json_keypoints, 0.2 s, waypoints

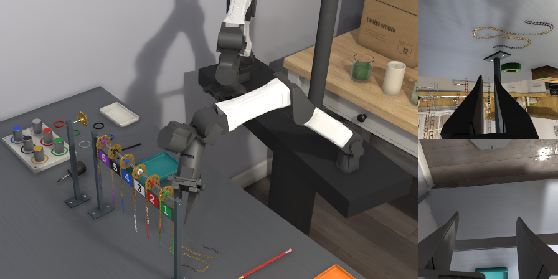R 270 8 953, 4 1 -100, 0 100 1, 75. L 646 353 935, 49 56 -67, -78 62 -6, 15. Camera 1196 1385 1982, -42 -71 -57, -87 50 3
{"right": {"points": [265.8, 6.6, 1072.9, 270.2, -40.0, 952.5, 270.3, 55.0, 953.3]}, "left": {"points": [587.4, 285.6, 1015.2, 632.4, 363.9, 934.3, 660.2, 342.1, 936.3]}}

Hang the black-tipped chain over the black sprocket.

{"right": {"points": [265.9, 6.5, 1072.8, 270.2, -40.1, 952.5, 270.3, 54.9, 953.3]}, "left": {"points": [588.9, 296.5, 992.0, 624.0, 377.5, 908.8, 653.4, 357.7, 909.4]}}
